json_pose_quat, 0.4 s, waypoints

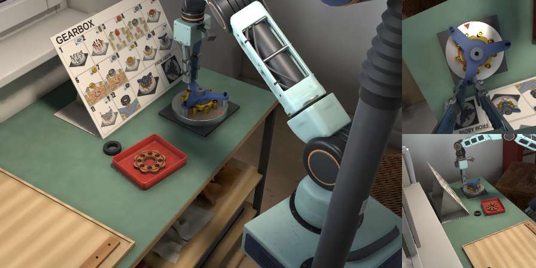R 652 -129 90, 0 1 -100, -25 97 1, 19. Base. Camera -346 660 903, 59 -50 -63, -62 -78 4
{"arm": {"position": [0.652, -0.129, 0.090], "rotation": [0.002, -0.124, 0.992, 0.005], "gripper": 0.019}, "base": [0.000, 0.000, 0.000]}

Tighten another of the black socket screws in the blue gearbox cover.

{"arm": {"position": [0.650, -0.127, 0.111], "rotation": [0.003, -0.292, 0.956, 0.004]}}
